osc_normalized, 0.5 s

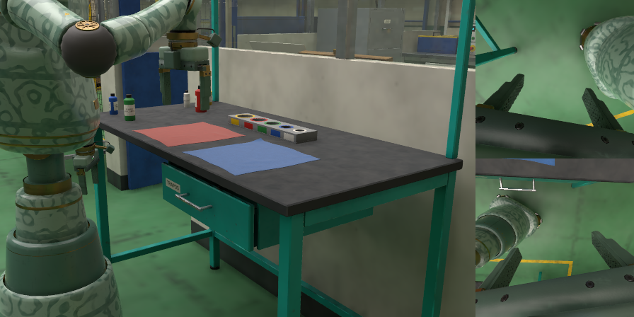R 385 -247 1060, 1 0 -100, 70 -71 1, 110. L 40 370 670, 3 7 -100, -22 -97 -7, 92. Base. Camera 390 -1403 1242, 9 96 -26, 100 -10 0

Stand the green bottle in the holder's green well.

[0.000, 0.000, 0.000, 0.000, 0.000, 0.000, -1.00, -0.242, 0.392, 0.536, -0.078, -0.096, 0.473, -0.55, 0.000, 0.000, 0.000]
